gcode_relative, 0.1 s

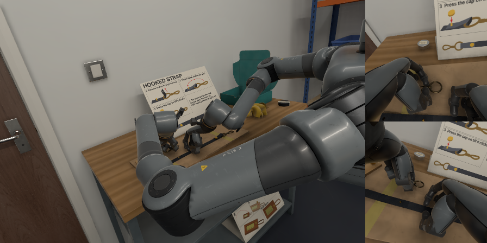R 554 8 8, 11 31 -94, 88 -46 -5, 4, tips 17 30 107, 25 58 109, 6 44 66, -13 42 58. L 626 45 22, -9 -43 -90, -99 -5 12, 0, tips 18 -35 107, 25 -53 109, 6 -45 64, -13 -42 57. Base. Camera 104 580 456, 59 -71 -39, -80 -58 -14

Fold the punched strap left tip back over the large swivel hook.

T1 G91 G1 X0.1 Y-0.4 Z2.7 A3.2 B-1.4 C-0.1 S0.0
T1 M100 (thumb) -0.4 -2.9 2.2
T1 M100 (index) 0.0 2.7 1.5
T1 M100 (middle) 0.0 1.0 -0.8
T1 M100 (ring) -0.2 1.1 -1.0
T2 G91 G1 X2.0 Y13.5 Z8.1 A-2.1 B0.7 C-0.3 S0.3
T2 M100 (thumb) 0.0 0.9 0.0
T2 M100 (ring) -0.1 0.6 2.6
